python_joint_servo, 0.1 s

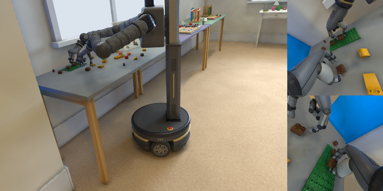R joints 70 17 -76 64 82 -41 -32, 681 25 800, 25 10 -96, 37 91 19, 25, tips 15 26 124, 23 67 125, 6 67 125, -10 42 56, -22 41 51. L joints 65 42 -76 114 39 -77 64, 541 125 808, 1 0 -100, -99 12 -1, 46, tips 15 -16 124, 23 -77 125, 6 -77 125, -10 -40 66, -21 -39 60. Torso joints 589. Base. Camera -41 1597 1266, 10 -89 -44, -99 -8 -6
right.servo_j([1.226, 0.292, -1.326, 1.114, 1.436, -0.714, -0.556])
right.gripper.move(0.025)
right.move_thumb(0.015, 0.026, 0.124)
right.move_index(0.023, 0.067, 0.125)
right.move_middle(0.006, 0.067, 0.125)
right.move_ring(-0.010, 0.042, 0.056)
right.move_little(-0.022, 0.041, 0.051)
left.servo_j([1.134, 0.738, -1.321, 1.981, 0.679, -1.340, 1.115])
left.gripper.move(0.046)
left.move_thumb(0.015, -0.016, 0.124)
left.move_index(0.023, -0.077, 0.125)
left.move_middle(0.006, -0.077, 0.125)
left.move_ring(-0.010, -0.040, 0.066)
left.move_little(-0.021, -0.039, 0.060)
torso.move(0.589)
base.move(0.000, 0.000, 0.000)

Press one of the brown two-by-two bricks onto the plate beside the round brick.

right.servo_j([1.221, 0.302, -1.347, 1.145, 1.372, -0.682, -0.488])
right.gripper.move(0.011)
right.move_thumb(0.019, 0.057, 0.112)
right.move_index(0.021, 0.050, 0.120)
right.move_middle(0.006, 0.051, 0.119)
right.move_ring(-0.010, 0.042, 0.057)
right.move_little(-0.021, 0.041, 0.051)
